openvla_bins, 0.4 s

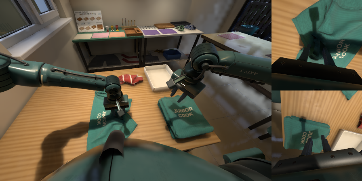R 186 29 444, -3 59 81, -63 -64 44, 30. L -91 123 532, 0 69 72, -99 12 -11, 42. Base. Head -10 46. Camera 1310, 0 -69 -72

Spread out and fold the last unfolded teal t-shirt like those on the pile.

128 128 128 128 128 128 69 112 107 106 128 128 128 96 128 128 128 128 128
